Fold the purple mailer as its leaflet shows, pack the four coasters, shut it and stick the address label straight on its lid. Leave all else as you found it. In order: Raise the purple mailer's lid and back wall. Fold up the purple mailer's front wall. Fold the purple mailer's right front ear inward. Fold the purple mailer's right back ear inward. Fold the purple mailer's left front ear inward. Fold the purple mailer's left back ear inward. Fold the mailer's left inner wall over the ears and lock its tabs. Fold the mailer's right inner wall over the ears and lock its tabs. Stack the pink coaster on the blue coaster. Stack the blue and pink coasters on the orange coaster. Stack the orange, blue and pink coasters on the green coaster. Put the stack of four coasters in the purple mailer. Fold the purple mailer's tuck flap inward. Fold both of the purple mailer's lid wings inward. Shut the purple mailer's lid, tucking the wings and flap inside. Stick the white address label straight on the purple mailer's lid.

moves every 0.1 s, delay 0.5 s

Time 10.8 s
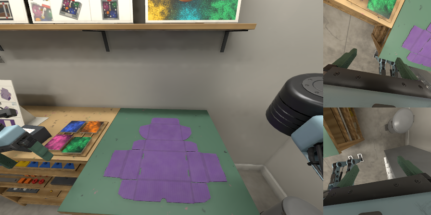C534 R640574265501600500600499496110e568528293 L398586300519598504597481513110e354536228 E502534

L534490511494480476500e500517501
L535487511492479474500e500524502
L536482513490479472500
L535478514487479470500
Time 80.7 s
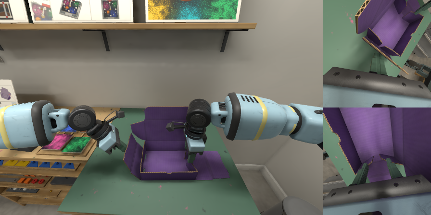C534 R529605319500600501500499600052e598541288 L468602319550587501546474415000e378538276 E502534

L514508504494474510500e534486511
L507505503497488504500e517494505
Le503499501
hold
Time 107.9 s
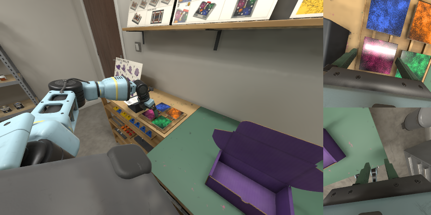C534 R605590230504600502560499420040e604521153 L480617405519596520573500432110e412548344 E553534

L500501500500500500460
L500501500500500500460
L500501500499500500460
L500500500499500500490
L500500500500500500490
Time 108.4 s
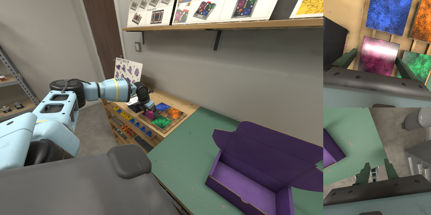C534 R605590230504600502560499420040e604521153 L480619405519596520573500432110e413548345 E553534

L500495500500500500490
L501489501
L507486506
L514488513
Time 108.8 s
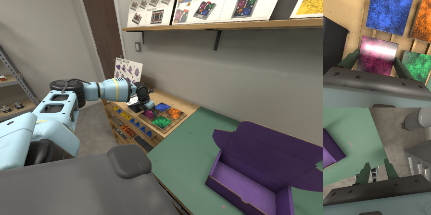C534 R605590230504600502560499420040e604521153 L480619405519596520573500432094e413548345 E553534

L525493524500499500500e533492515
L533496534500498500500e549491518
L535498537501498500500e555494517
L532501532e553498512
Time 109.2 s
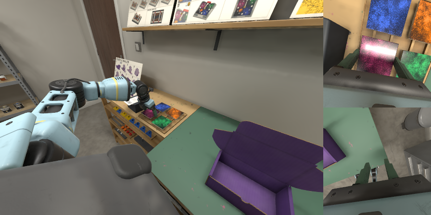C534 R605590230504600502560499420040e604521153 L481616405519596520573500432094e413548345 E553534

L522502522501499500500e539502507
L512503512
L504505505
L501505502
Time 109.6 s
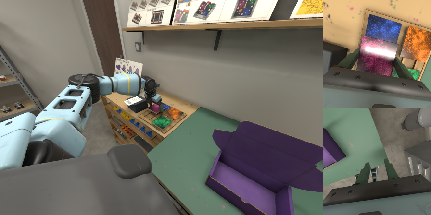C534 R605590230504600502560499420040e604521153 L492614417518596520574500433094e426545350 E553534

L500505500
L500504500
hold
hold
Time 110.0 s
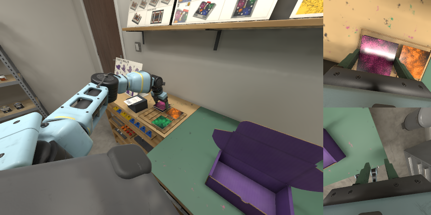C534 R605590230504600502560499420040e604521153 L500615425518596521575500434094e444546354 E553534

L500500501500500500500
hold
hold
hold
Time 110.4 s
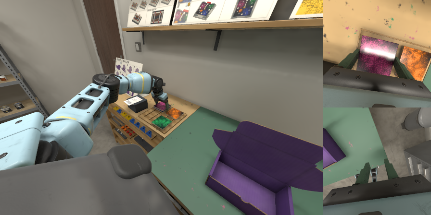C534 R605590230504600502560499420040e604521153 L501616425518596522575501434094e445546354 E553534

hold
L500501500500500500516
hold
hold
hold
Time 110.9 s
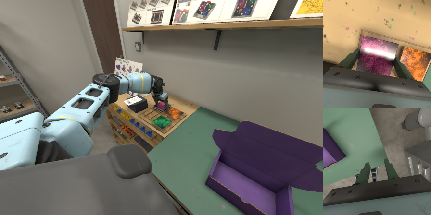C534 R605590230503600502560499420040e604521153 L501616425518596521575501434094e445546354 E553534

L500501499
L500507499
L499511499
hold
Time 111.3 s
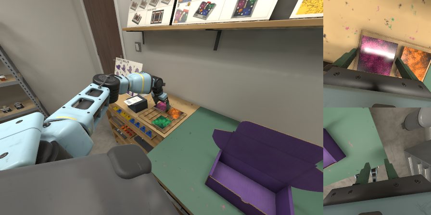C534 R605590230504600502560499420040e604521153 L500616425518596521575501434110e445547354 E553534

L500502500
hold
hold
L500500500499500500460
L500500500499500500460
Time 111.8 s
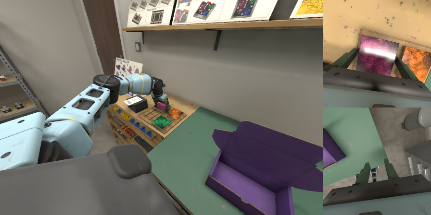C534 R605590230504600502560499420040e604521153 L500619425518596521575501434110e445548354 E553534

L500500500500500500460
L500500500500500500490
L500499500500500500490
L500493500500500500490
